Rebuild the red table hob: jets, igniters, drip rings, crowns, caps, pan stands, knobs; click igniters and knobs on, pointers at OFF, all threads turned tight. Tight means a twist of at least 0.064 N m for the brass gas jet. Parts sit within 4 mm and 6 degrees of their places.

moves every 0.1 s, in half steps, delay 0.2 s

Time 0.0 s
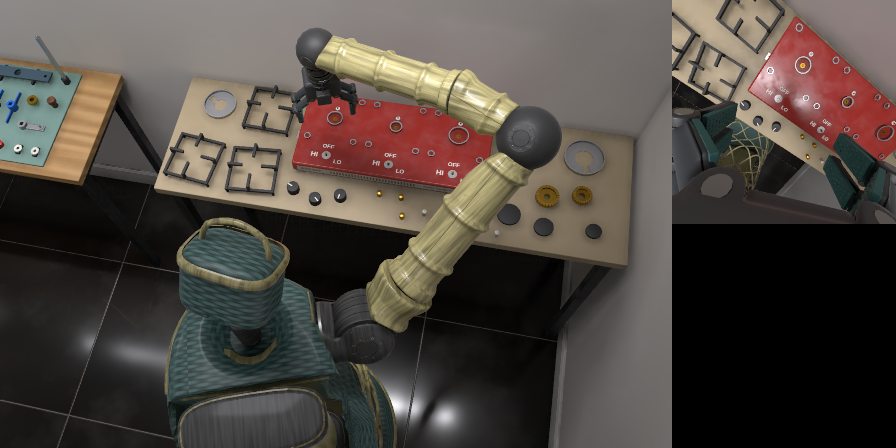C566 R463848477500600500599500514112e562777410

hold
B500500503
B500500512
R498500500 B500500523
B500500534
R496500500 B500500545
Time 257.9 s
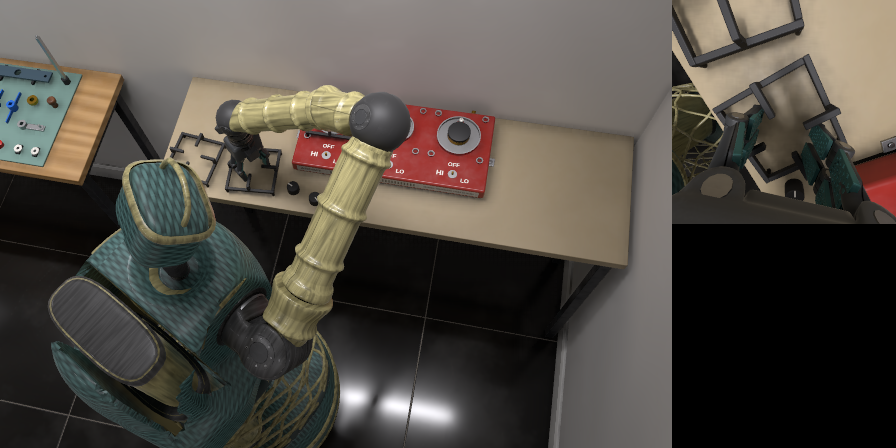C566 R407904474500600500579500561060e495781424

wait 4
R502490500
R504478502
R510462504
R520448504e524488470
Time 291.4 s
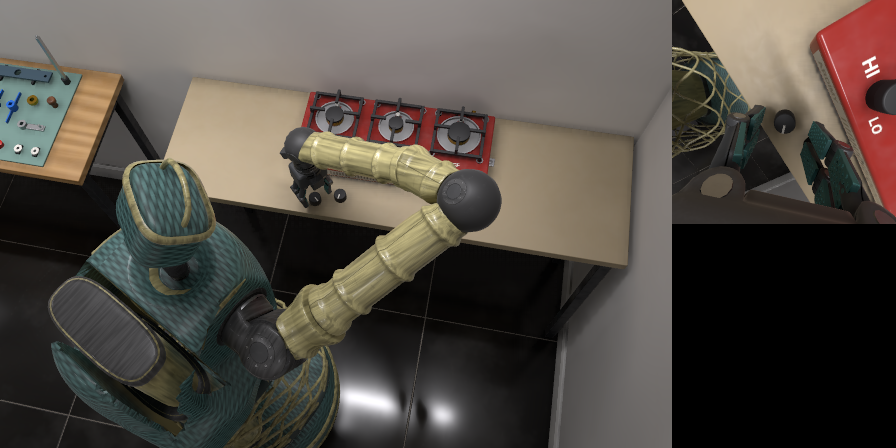C566 R450901451500600500584500554058e534789386

R500536502e498516522
R498530500e500514518
R498522500e500512514
R500512500
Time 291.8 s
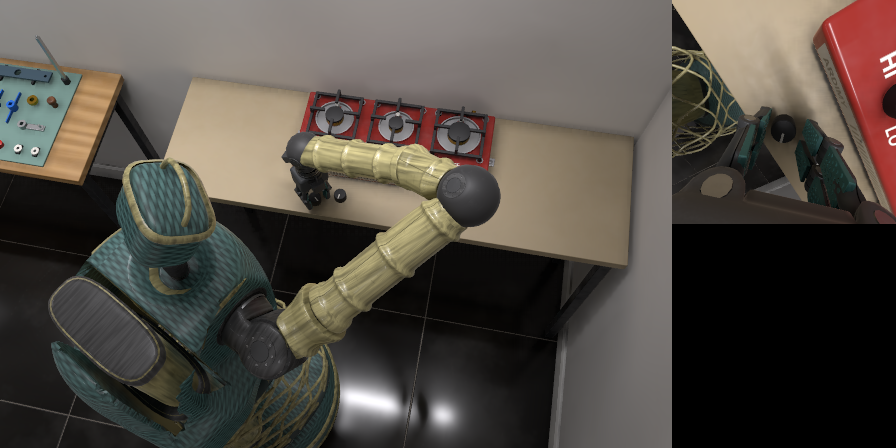C566 R450909451500600500584500554043e534792390

R500504500
hold
R498500500500500500460
R500500500500500500460
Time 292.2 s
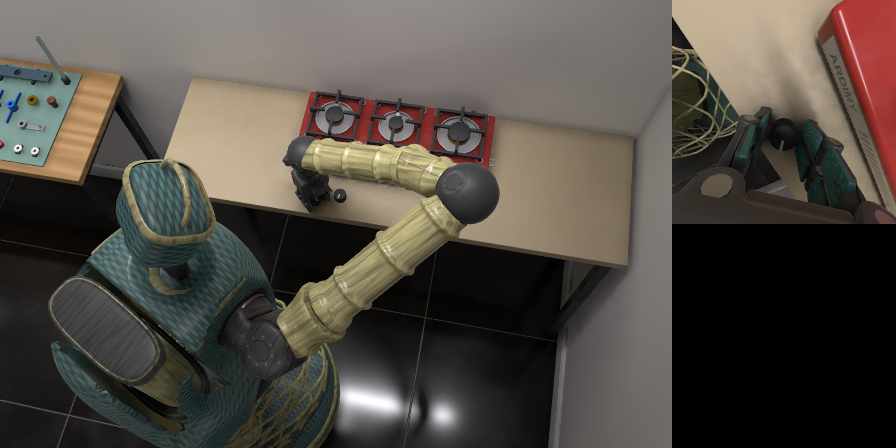C566 R450911451500600500584500554043e535793391

R500500500500500500460
R500498500500500500469
hold
hold
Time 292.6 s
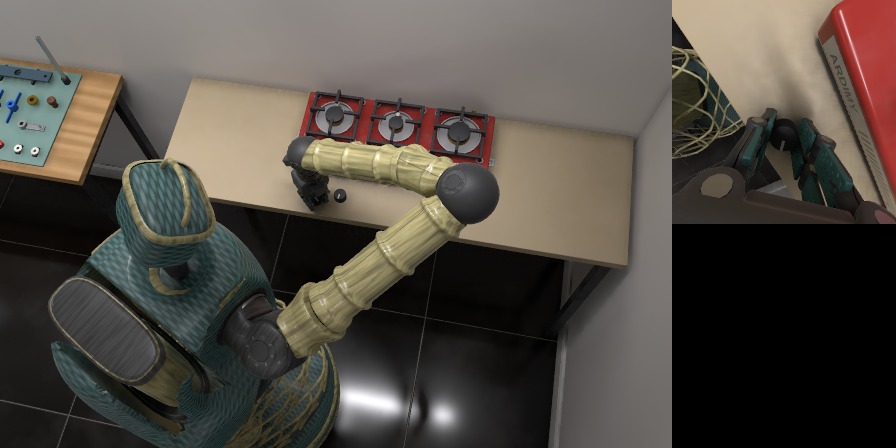C566 R450911451500600500584500554030e535793391

hold
R500492500
R500480500
R504462502500494500500
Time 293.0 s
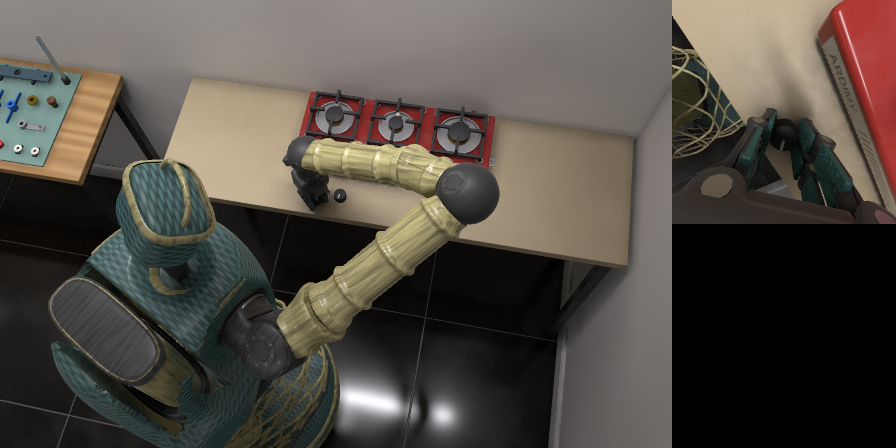C566 R450910451500600500584500554030e535793390

R512448506500484500500e508490466
R524438510500468500500e521500456
R538436514500450500500e527508450
R550442517500434500500e533522450
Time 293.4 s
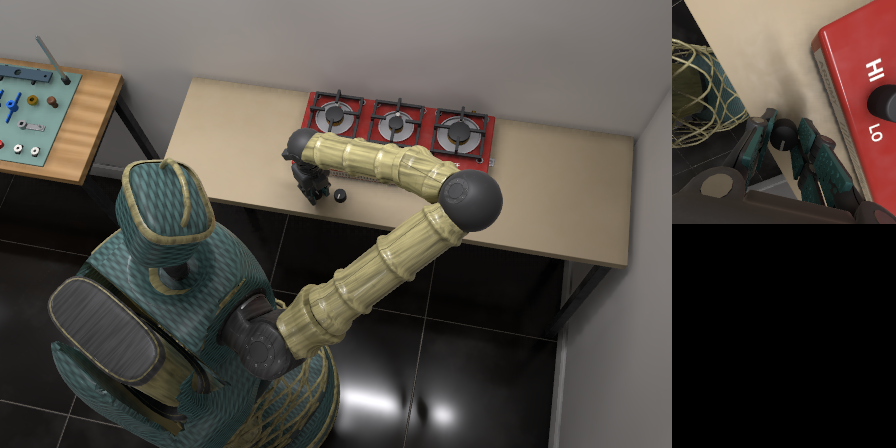C566 R453900452500600501576500565030e537791383

R558450521500422498500e537534456
R562464523500418498500e534540464
R564476525500416500500e532542470
R564484525500416500500e530542474
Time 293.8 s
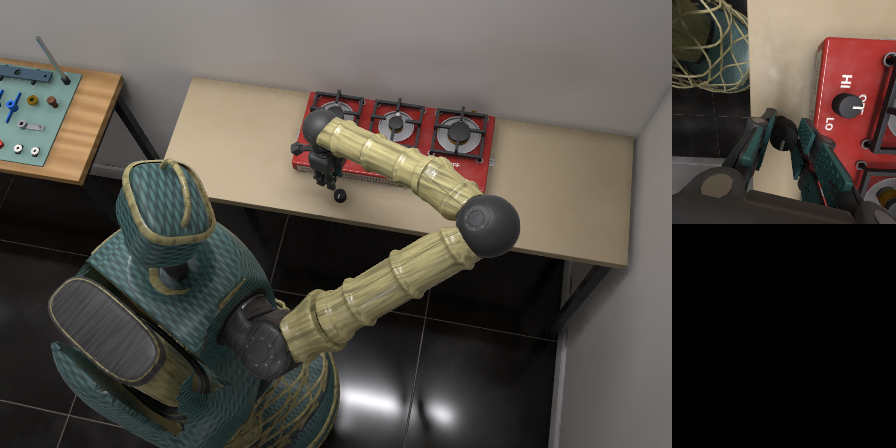C566 R465888457500600500529500596030e545797373

R564488525500416498500e528542478
R564494523500414498500e524544482
R564498523500414500500e522542482
R564502523500414500500e520540486
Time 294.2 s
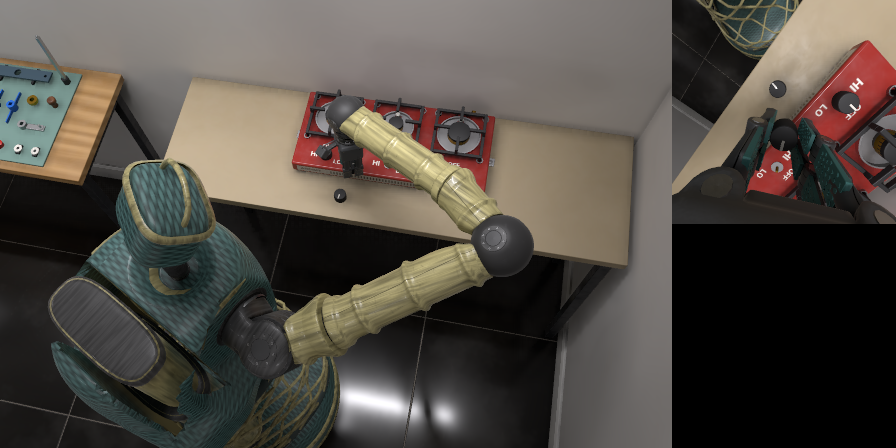C566 R480885462500600500465500594030e551807368

R562508523502416498500e518540490
R558514523502418498500e516538492
R552516521500428500500e514534494
R538516514500446500500e510526496
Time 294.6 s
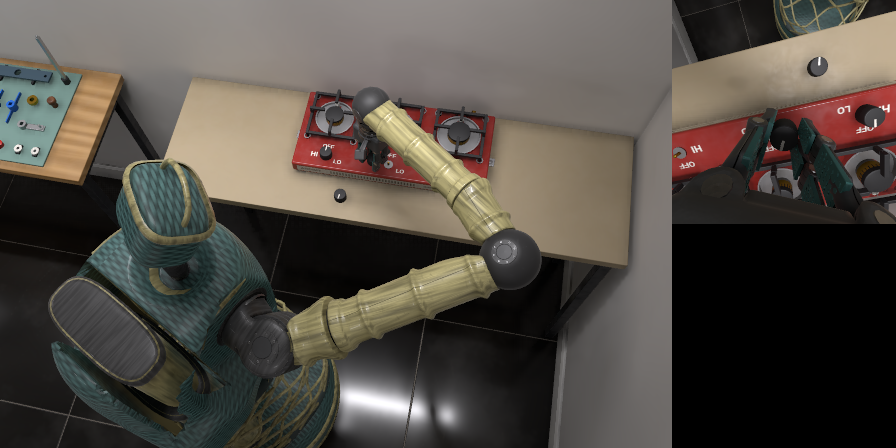C566 R494887467500600500416500554030e555816365

R524514508502466498500e506518498
R512510504500482498500
R504504502500492500500
hold
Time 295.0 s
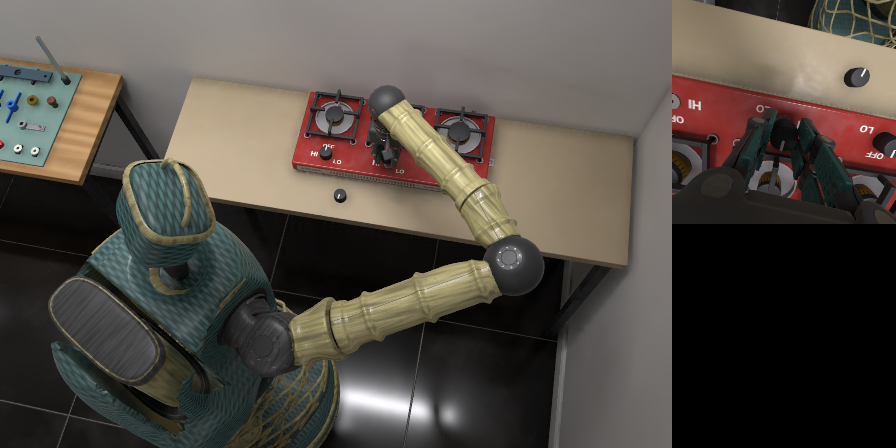C566 R500890469500600500404500527030e557820364

hold
R500500500
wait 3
R498512500
R498524500
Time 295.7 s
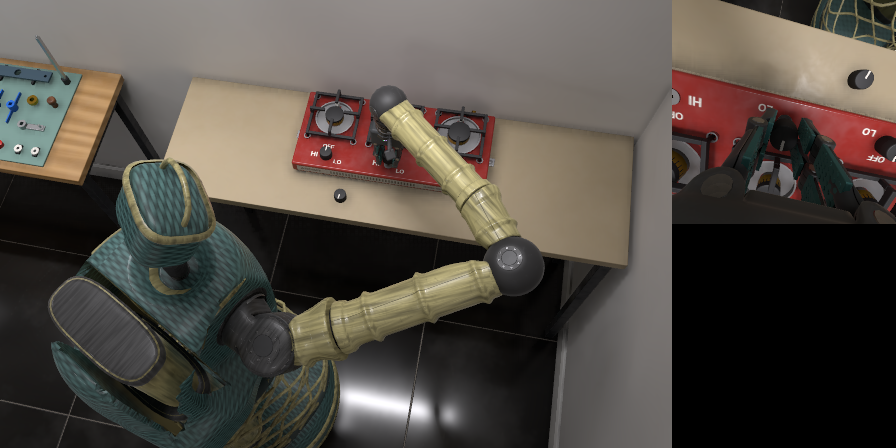C566 R500890469500600500404500526030e557821364

R498526500
R498522500
R498520500
R498518500
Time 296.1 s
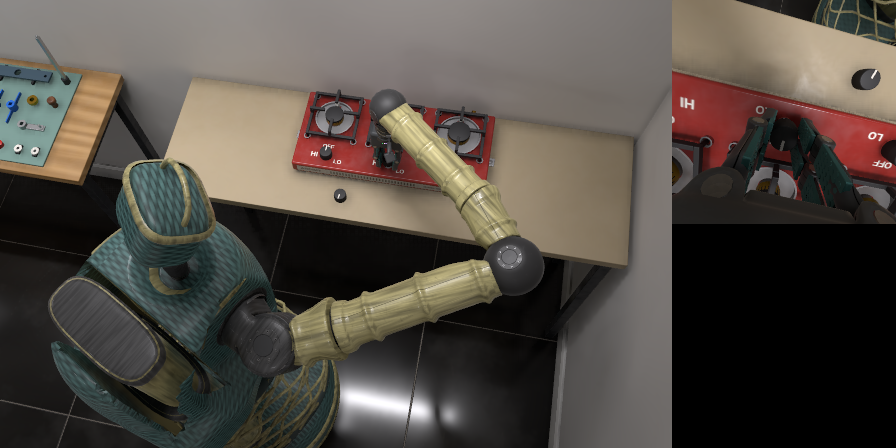C566 R500895469500600500404500526030e557822365

R500516500e502514504
R500514500
R500522500
R500526500
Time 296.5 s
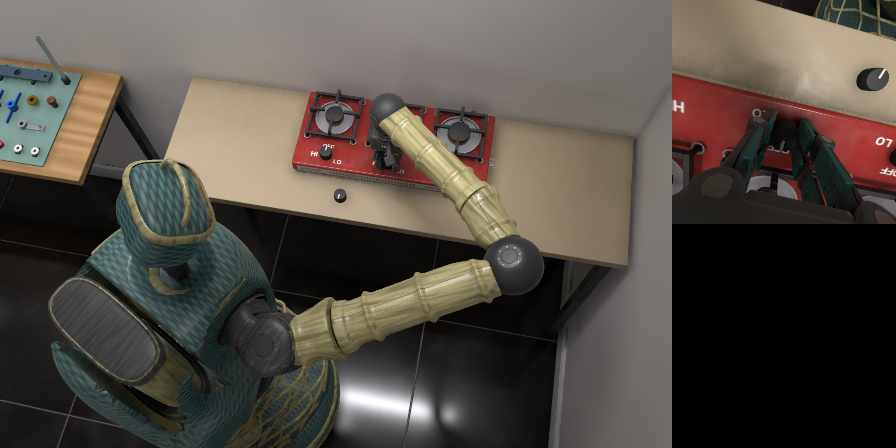C566 R500898469500600500404500526030e558824365

R500528500
hold
hold
R500514502
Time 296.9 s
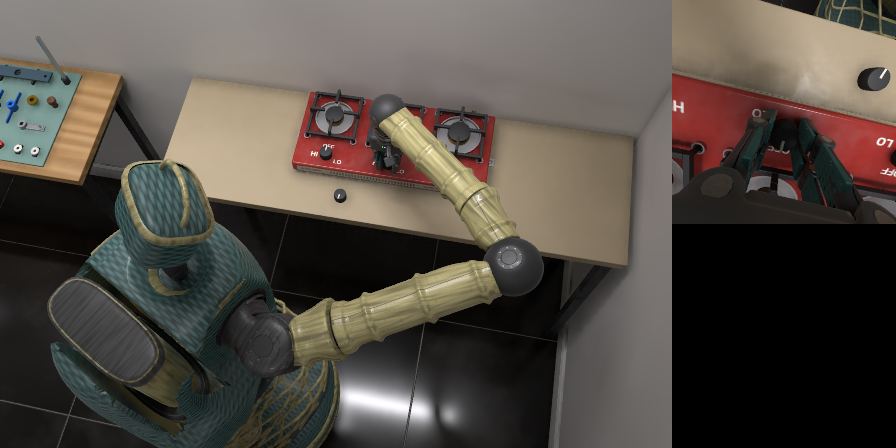C566 R500898469500600501404500527030e558824365

R500502502
R500498502
hold
R498496502
hold
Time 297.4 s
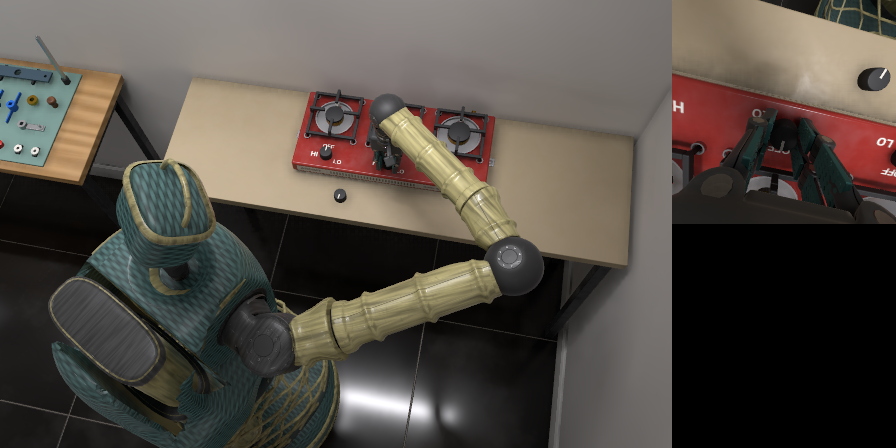C566 R500898469500600500404500526030e558823365

hold
R498500500500500500500
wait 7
R500500500500500500513
hold
hold
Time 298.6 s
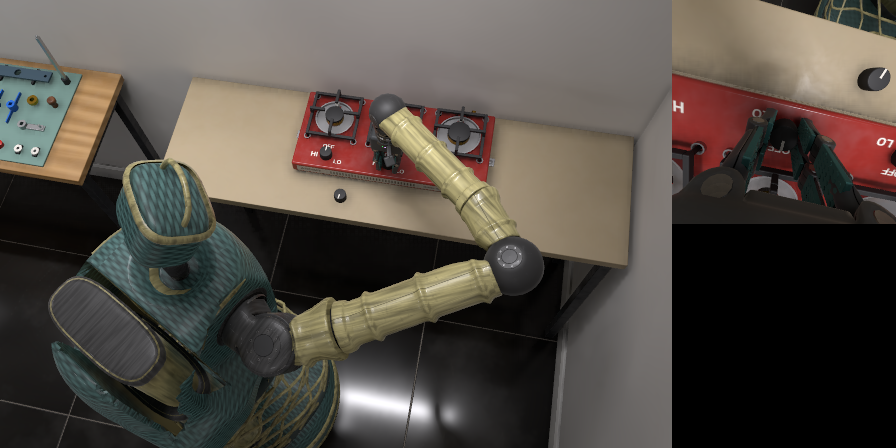C566 R500898469500600500404500526033e558823365

hold
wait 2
R498490500
R498478502
R498464502
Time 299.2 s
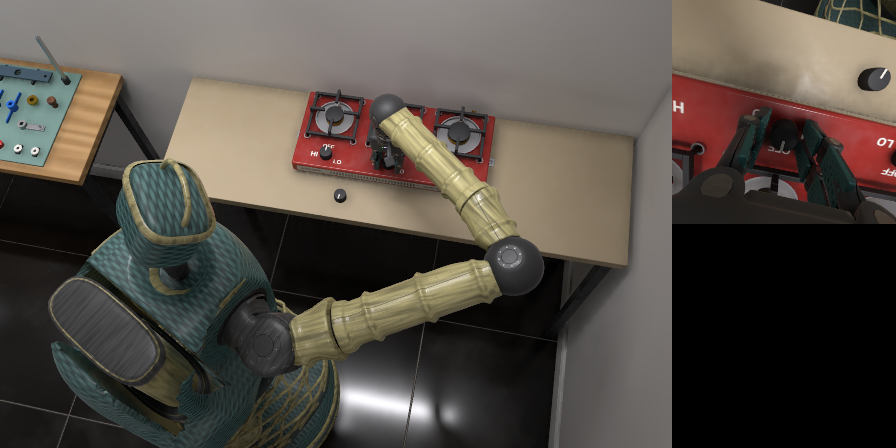C566 R500898469500600500404500527043e557823365

R494456498500500500503
R484448492e494480494
R472446486498500500505e494478496
R454456477e492474498
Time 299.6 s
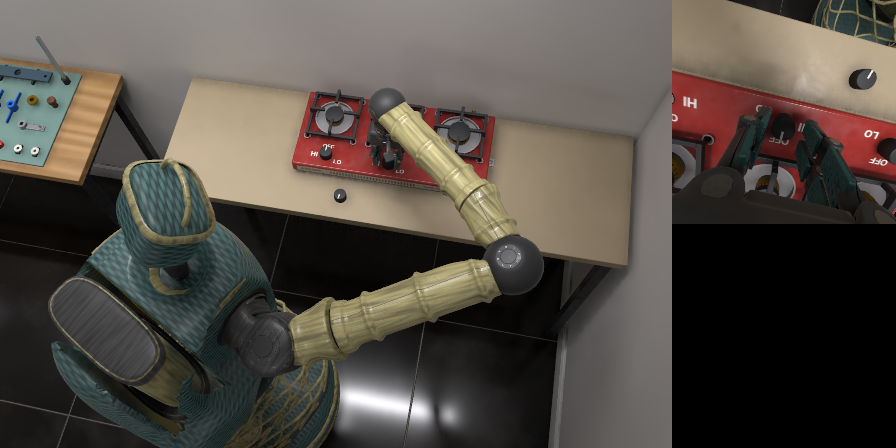C566 R499889469500600501404500526046e556818364

R436472469500502500506e492476500
R422496461e492482506
R419516459500502500500e492488516
R422536461e494498522
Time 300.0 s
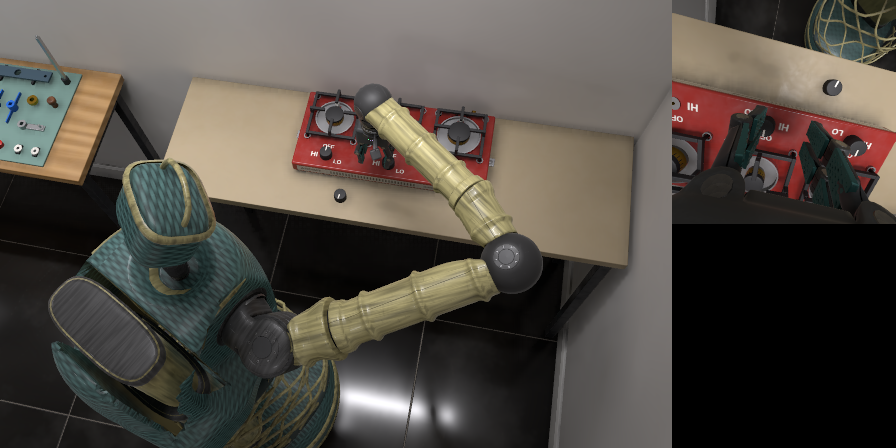C566 R488881463500600501404500527057e554813364

R430548465498502502500e496506528
R446556471e498514528
R462556480500502502503e500518524
R476548488e502518518
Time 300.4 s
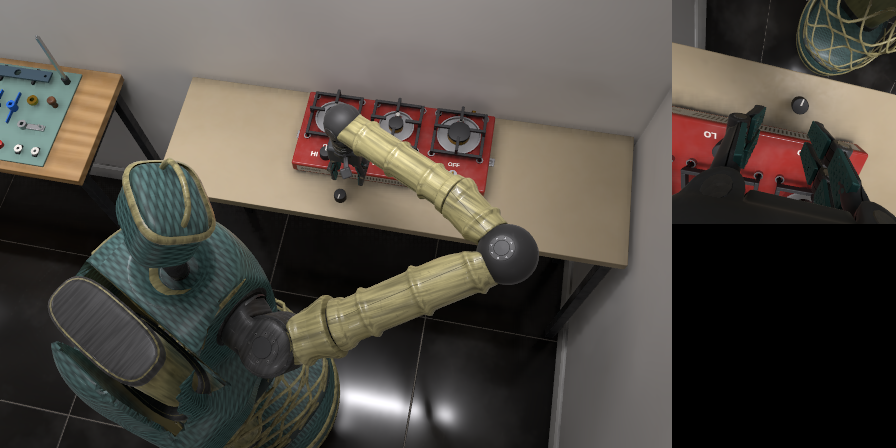C566 R471890455501600500404501529057e553814370

R486536494e502514514
R494522498e502510508
R498510498e500504502
R500504498e500504500
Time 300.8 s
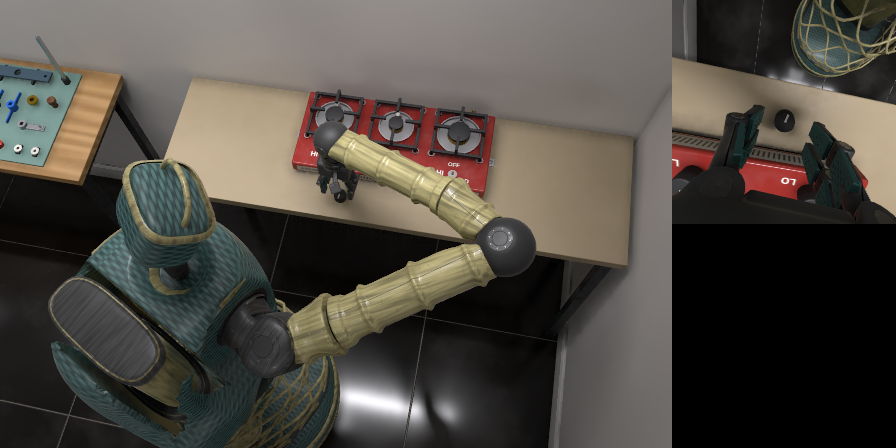C566 R467900452500600500404500529060e553817373

hold
hold
R500514502500500500487
R500528504500500500484
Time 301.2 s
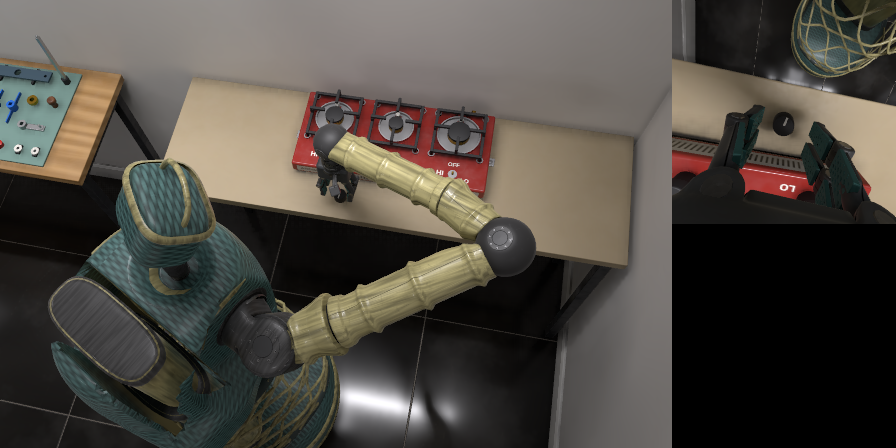C566 R467901452500600500404500529060e554817373

R500536502
R500536502e504520510
R500530500e504520508
R500524500e502514506
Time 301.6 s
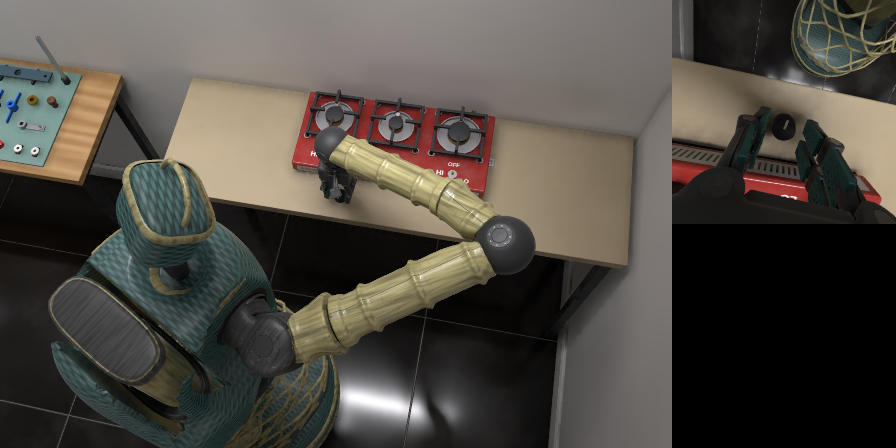C566 R467907453500600500404500529044e554821376

R498512500e502506502
R498502500e500502502
hold
R500500500500500500460
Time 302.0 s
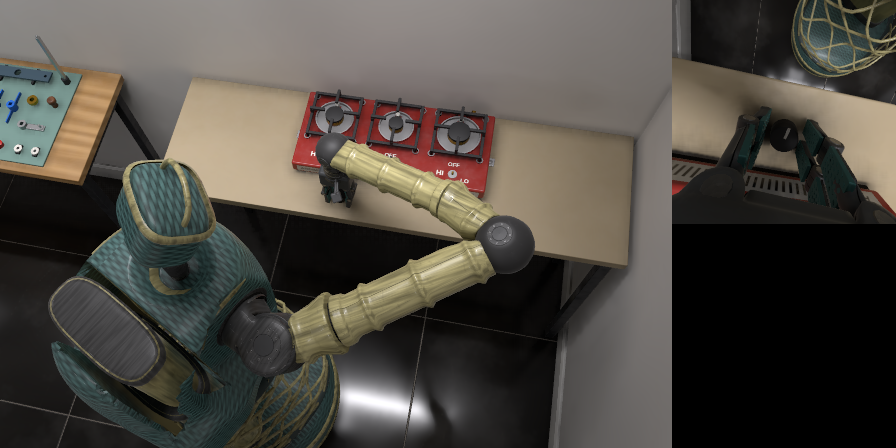C566 R467911453500600500404500529044e554822376

R500500500500500500460
R500500500500500500460
R500500500500500500469
hold
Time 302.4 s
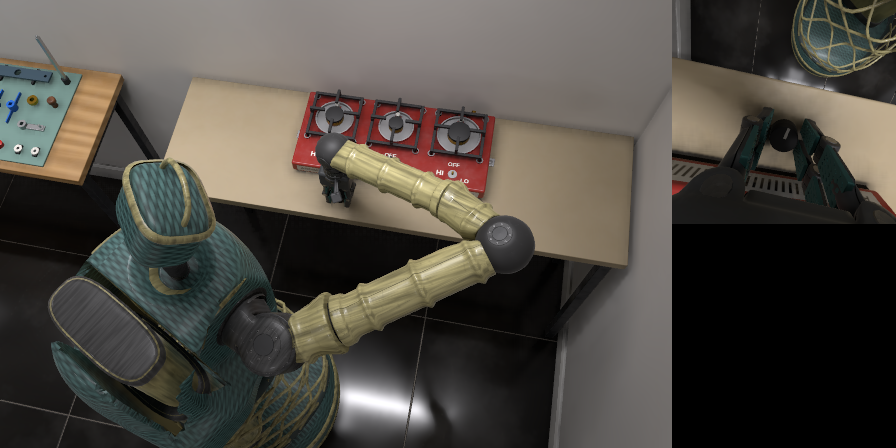C566 R467911453500600500404500529031e554823376

hold
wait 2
R500490500
R500478500500502500500
R506464502500508500500
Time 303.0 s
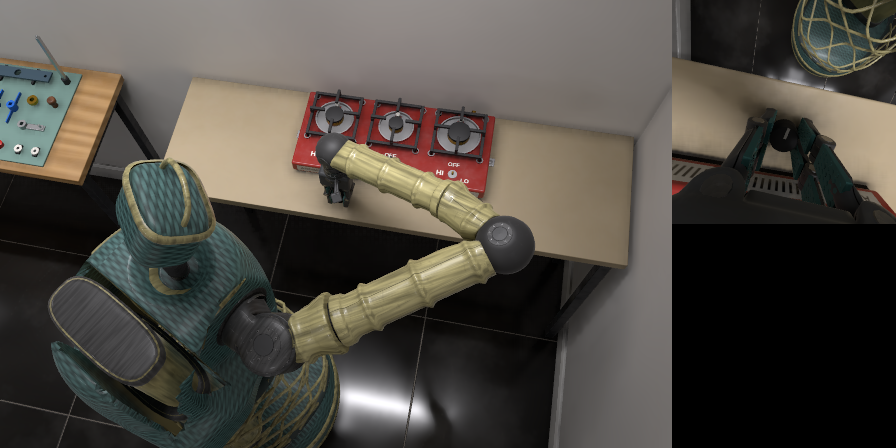C566 R467911453500600500404500529030e554822376

R514454502500516500500e498480478
R526444502500532500500e500476466
R542438505500548500500e499468456
R558440507498566500500e501470448
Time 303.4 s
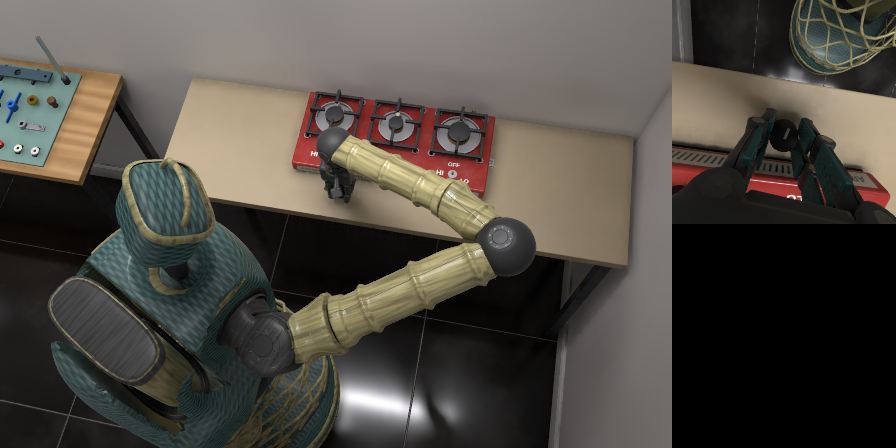C566 R469903453500600500408500539030e554817371

R570446509498580498500e503474446
R582458509500592498500e501478446
R586468509500600498500e501480448
R590476509500602498500e501484452
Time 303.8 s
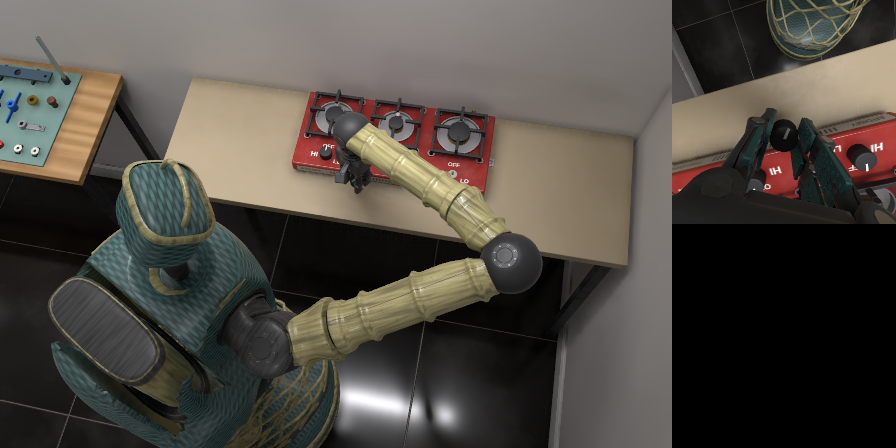C566 R483890454500600500441500581030e555811358

R592482511500604498500e499486460
R590490511500604498500e498488466
R590494511500604498500e498490472
R590498509500604498500e498492476
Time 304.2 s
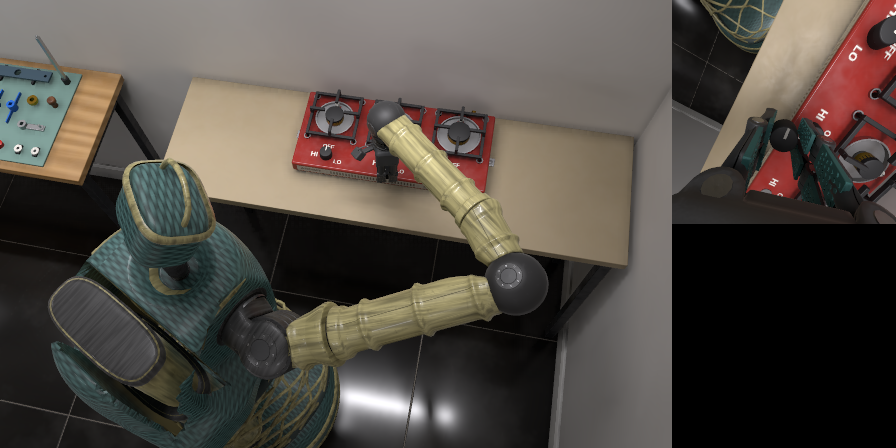C566 R503885456500600500517500599030e555809349

R590502509500604498500e498492480
R586508509500600498500e498494488
R580512509500594498500e498496492
R570516509500582498500e498498496
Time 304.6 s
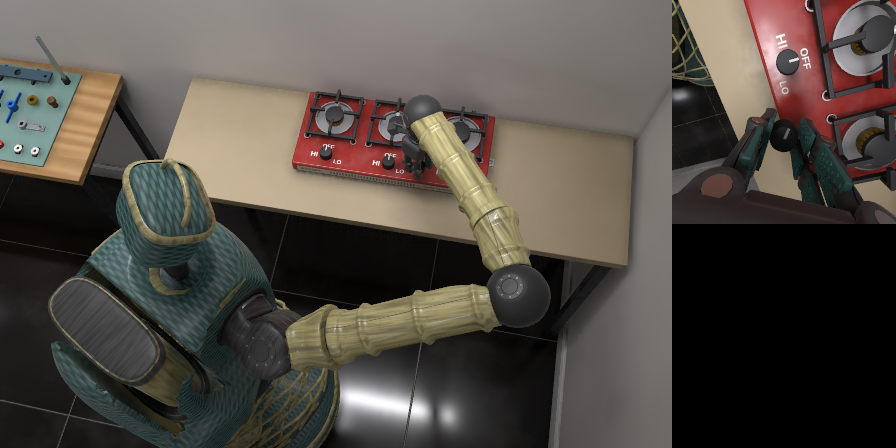C566 R523885458500600500582500557030e555807344

R558518507500568498500e500500500
R542516505500550498500
R528514504500534500500
R514510502500518500500
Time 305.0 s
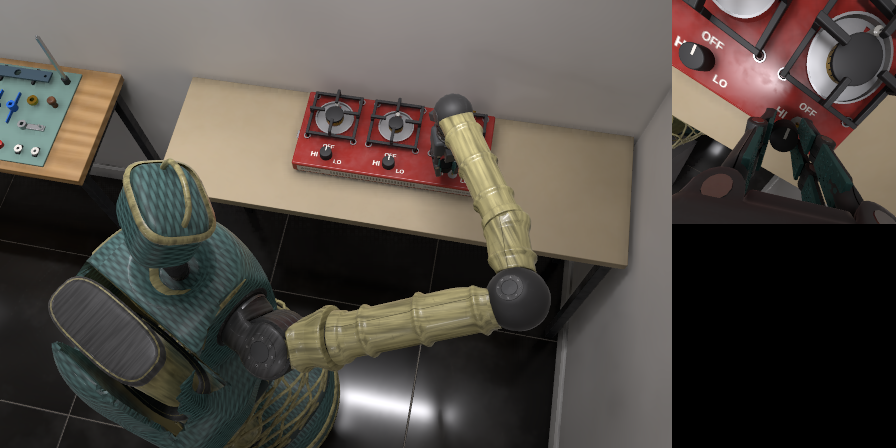C566 R538888460500600500600500501030e555807344

R506504500500508498500
R500502500
hold
R498500500500500500500
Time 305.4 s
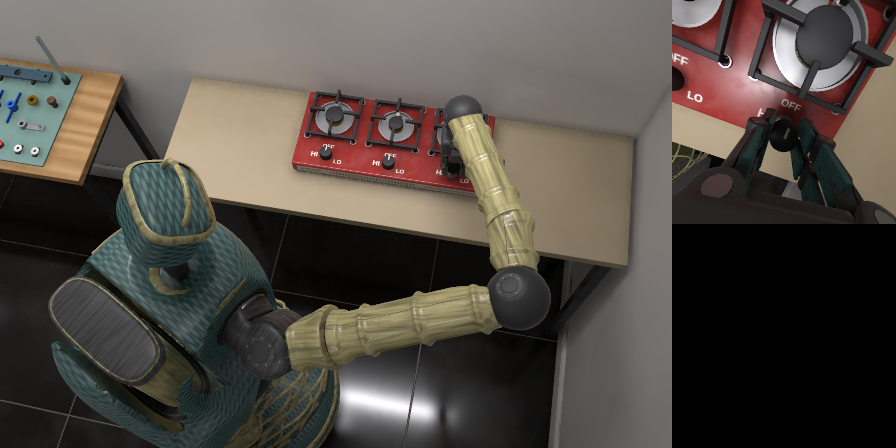C566 R541890460500600500599500489030e554807344

R500500500
hold
hold
hold
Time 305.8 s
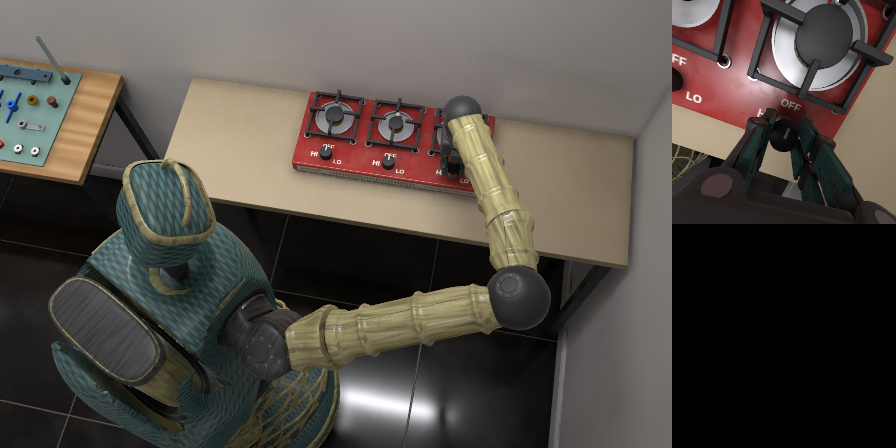C566 R541890460500600500599500489030e555807344

R498512500
R498524500500502500500
R500528502
R500522502e506514502
R500516500
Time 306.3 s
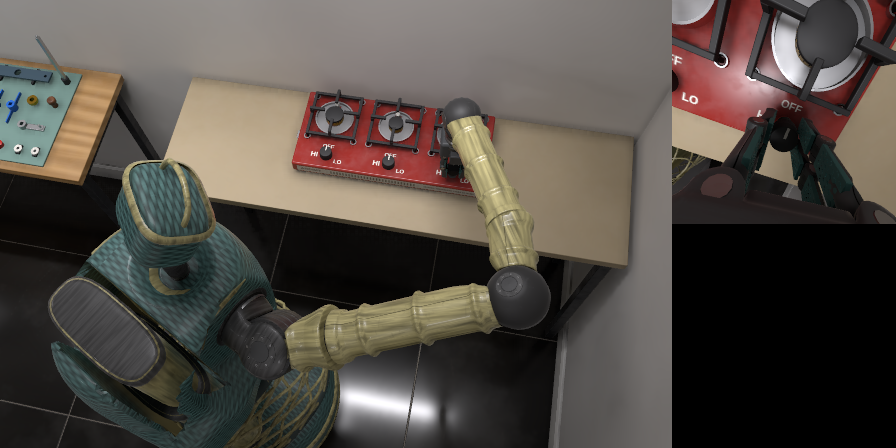C566 R541894460500600500599500488030e555808345

R498516500
R498516500
R500514500
R500520500
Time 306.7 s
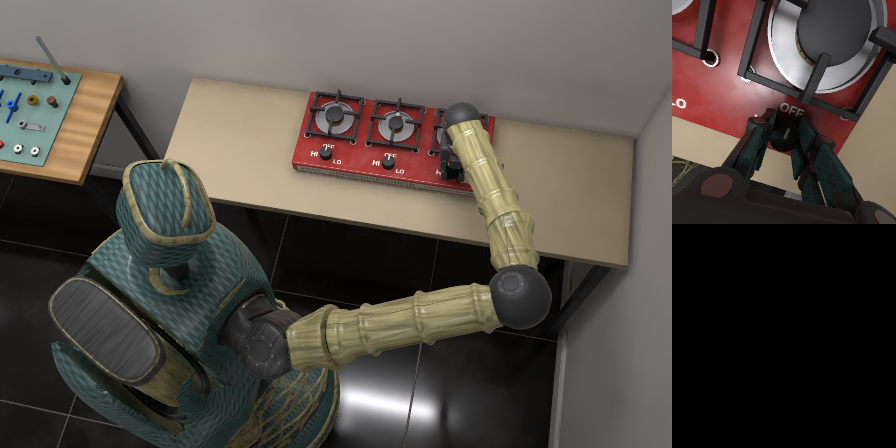C566 R541898460500600500599500488030e556810345

R500526500
hold
R500526500
hold
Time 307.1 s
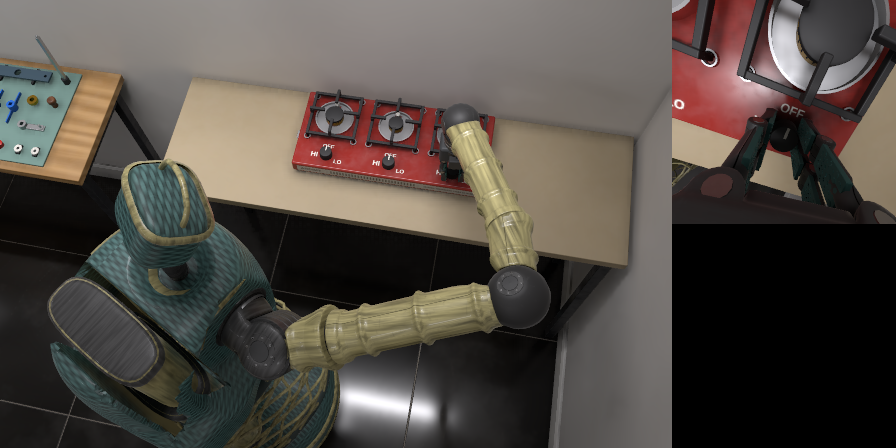C566 R541898460501600500599500488030e556810345

hold
R500512500
R500502500
R500498500
R500496500
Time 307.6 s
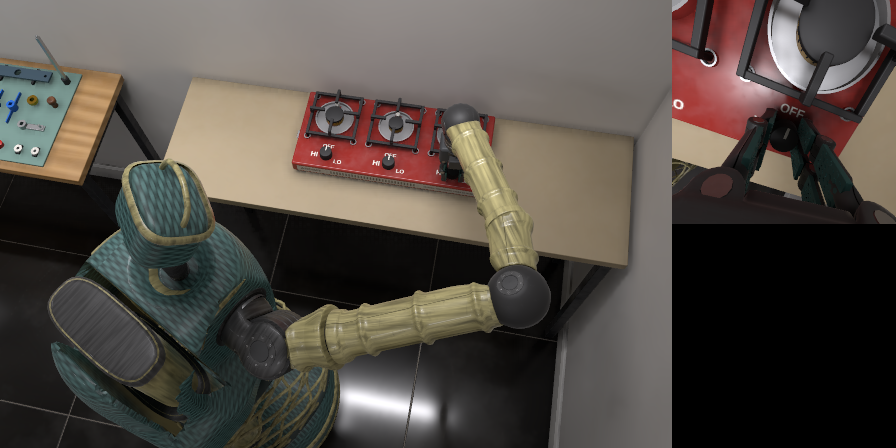C566 R541898460500600500599500488030e555810345

hold
hold
R498500500500500500500
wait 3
R500500500500500500512
hold
hold
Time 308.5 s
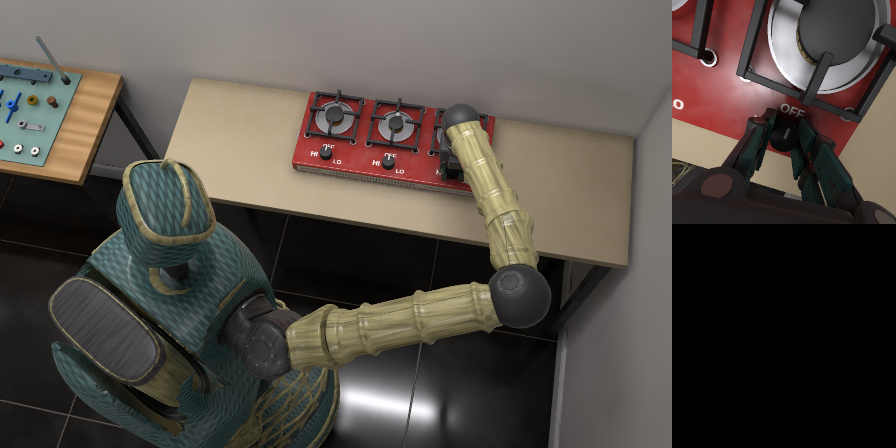C566 R541898460501600500599499488032e555809345

hold
hold
R498498500
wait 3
R500488500
R500474500500500502504
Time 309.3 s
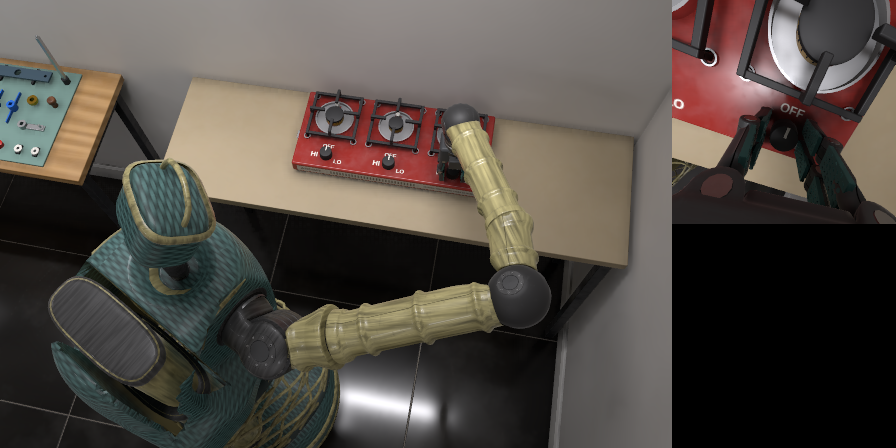C566 R541898460501600500599500488042e555809345

R496454500
R492436500500498500518e490480492
R482418500500496498500e488474490
R472408498498494500528e484466490
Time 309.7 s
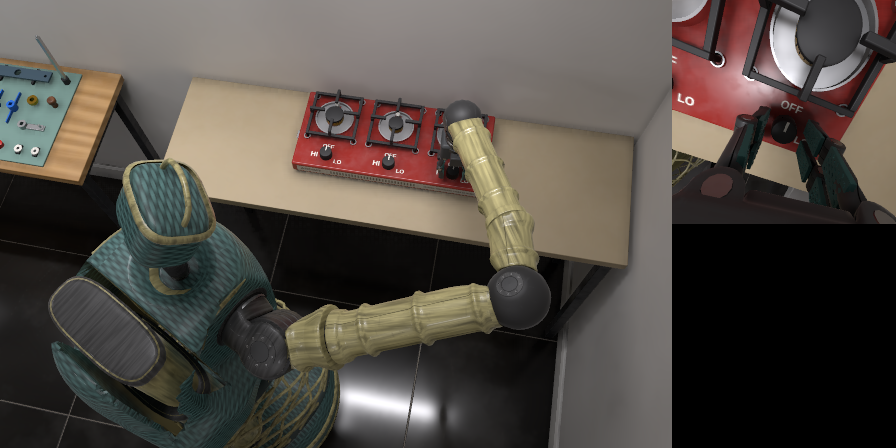C566 R541891460500600501599500488050e554806343

R460406493498490500500e482462490
R448412493500486500533e482464490
R442428491500484500500e484468494
R440444491498484500515e486474498
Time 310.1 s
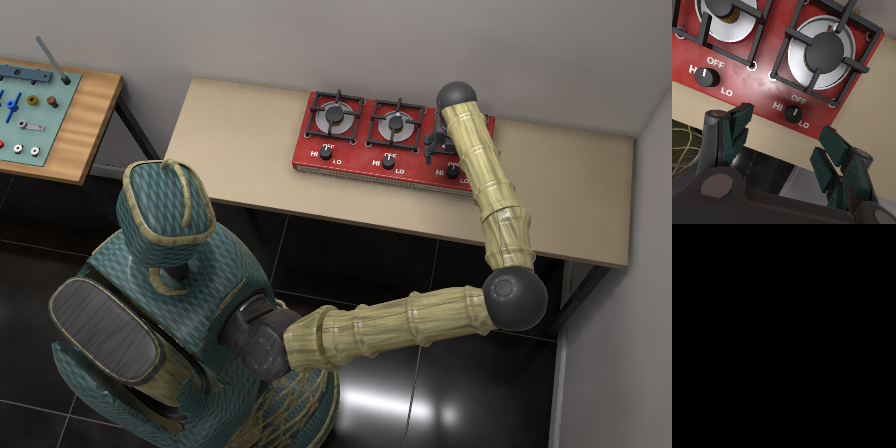C566 R534871459500600500600500494089e550798341

R446464493498486502500
R456480495500490502500
R472492496500494500500
R484496498500496500500
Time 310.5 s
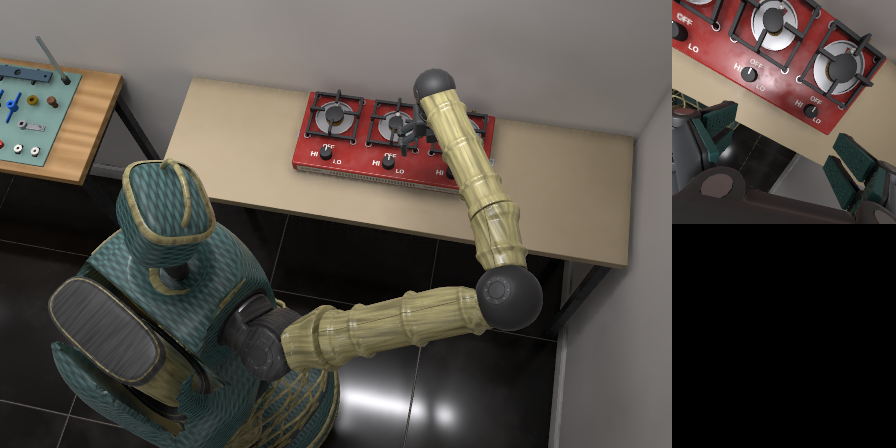C566 R522860457500600500600500505112e548794340

hold
hold
hold
R498500500
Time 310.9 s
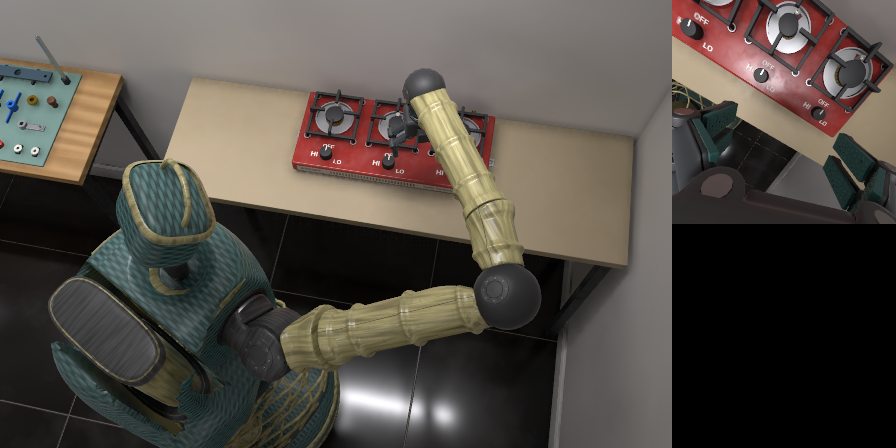C566 R519859457500600500600500508112e547793340

R498500500
hold
hold
hold
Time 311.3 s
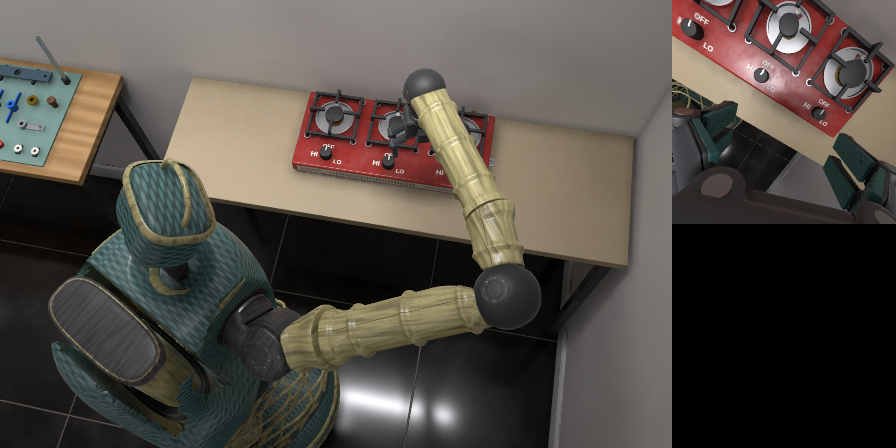C566 R519859457500600500600500508112e547793340

hold
hold
hold
hold
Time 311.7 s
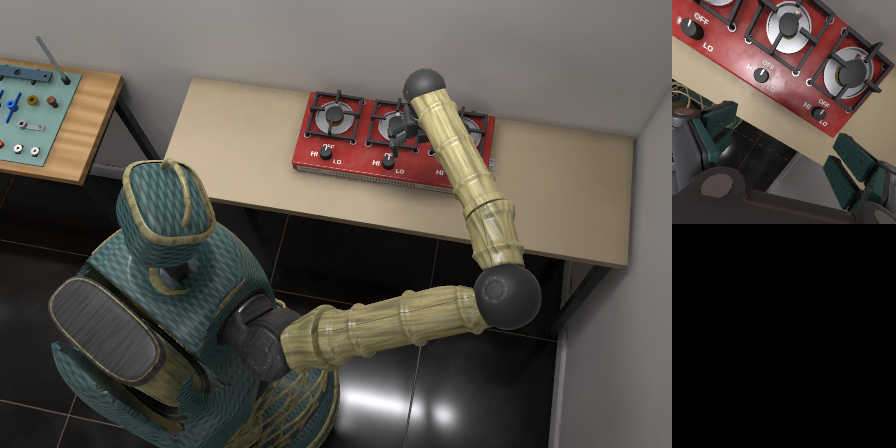C566 R519859457500600500600500508112e547793340

done
